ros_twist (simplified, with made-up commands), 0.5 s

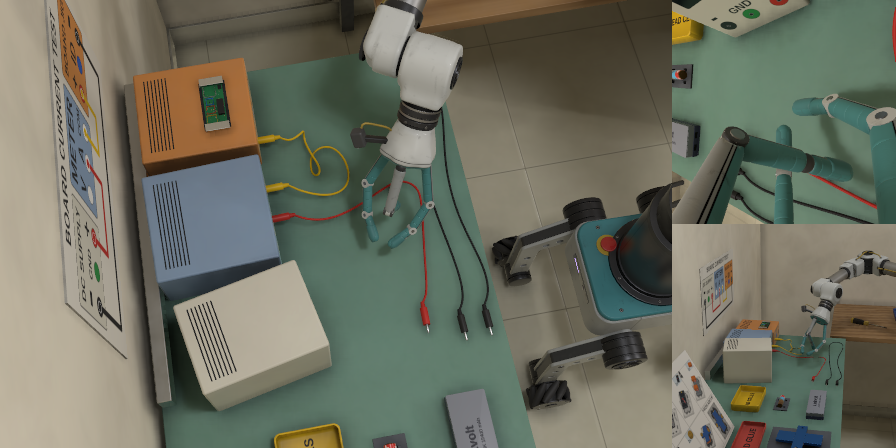R 603 36 76, 32 57 -76, -37 -66 -65, 43, tips 0 53 155, 14 8 199, -14 8 200. Camera 719 504 1351, -4 -37 -93, -99 15 -2

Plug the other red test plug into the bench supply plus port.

twist: {linear: {x: -0.072, y: 0.067, z: -0.013}, angular: {x: 0.05, y: -0.01, z: 0.62}}
gripper: {position: 0.043}
thumb: {thumb_x: 0.000, thumb_y: 0.000, thumb_z: 0.000}
index: {index_x: 0.000, index_y: 0.000, index_z: 0.000}
middle: {middle_x: 0.000, middle_y: 0.000, middle_z: 0.000}
